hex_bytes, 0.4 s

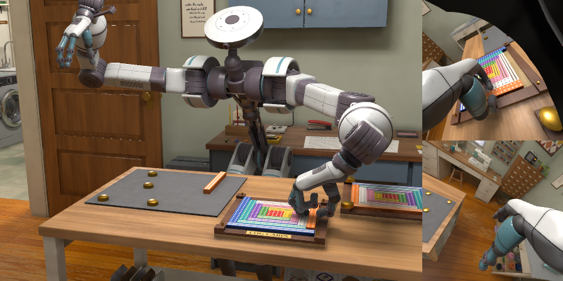R -489 125 1848, 0 100 0, -46 0 -89, 119, tips 21 -14 152, 30 130 154, 6 130 155. L 259 496 1226, 1 99 12, 98 1 -20, 7, tips 24 -38 134, 27 -74 136, 8 -55 79. Base. Camera 1383, 0 23 97, 100 1 0

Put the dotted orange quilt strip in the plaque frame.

800800800800800800000800800800800800800800800800800800800800800800E368018338017F47C87FD800800800800800800
